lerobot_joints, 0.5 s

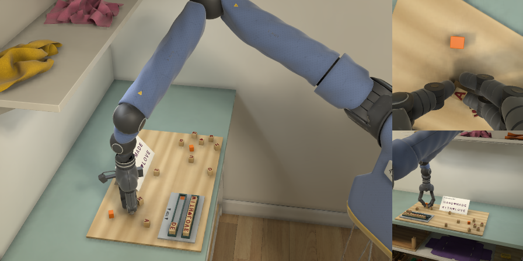R joints -49 132 20 103 -51 17 -126, 714 -543 837, -2 -3 -100, -18 -98 3, 8, tips 0 -16 176, 15 11 177, -15 18 178. Torso joints 620. Base. Camera 1017 576 1920, -36 -74 -57, -90 43 1
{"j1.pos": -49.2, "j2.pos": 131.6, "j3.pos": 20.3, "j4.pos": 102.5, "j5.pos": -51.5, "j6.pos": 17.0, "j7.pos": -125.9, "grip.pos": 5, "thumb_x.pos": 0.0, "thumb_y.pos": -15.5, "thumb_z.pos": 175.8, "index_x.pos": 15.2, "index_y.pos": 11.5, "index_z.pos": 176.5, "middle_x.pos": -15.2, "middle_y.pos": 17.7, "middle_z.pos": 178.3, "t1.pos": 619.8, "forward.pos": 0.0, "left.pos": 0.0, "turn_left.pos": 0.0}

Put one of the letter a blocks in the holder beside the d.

{"j1.pos": -46.2, "j2.pos": 127.4, "j3.pos": 26.8, "j4.pos": 109.2, "j5.pos": -61.1, "j6.pos": 16.5, "j7.pos": -89.5, "grip.pos": 0, "thumb_x.pos": 0.0, "thumb_y.pos": -9.3, "thumb_z.pos": 173.8, "index_x.pos": 15.2, "index_y.pos": 8.9, "index_z.pos": 175.7, "middle_x.pos": -15.2, "middle_y.pos": 9.6, "middle_z.pos": 175.3, "t1.pos": 620.7, "forward.pos": 0.0, "left.pos": 0.1, "turn_left.pos": 0.0}
